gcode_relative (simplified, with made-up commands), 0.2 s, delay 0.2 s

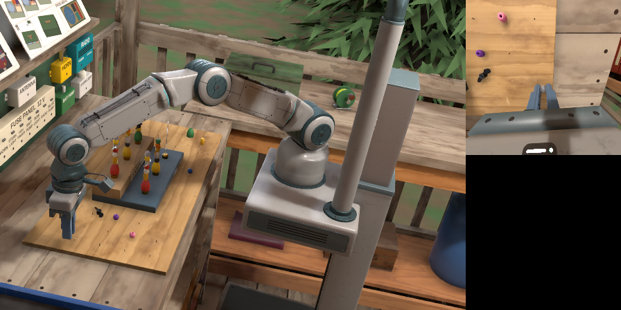R 515 514 49, 0 0 -100, -18 98 0, 11. Base. Camera 0 1448 865, 16 -86 -48, -96 -25 14

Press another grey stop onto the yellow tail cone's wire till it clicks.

G91 G1 X-8.4 Y-37.5 Z22.6 A-0.4 B0.1 C-0.5 S0.3
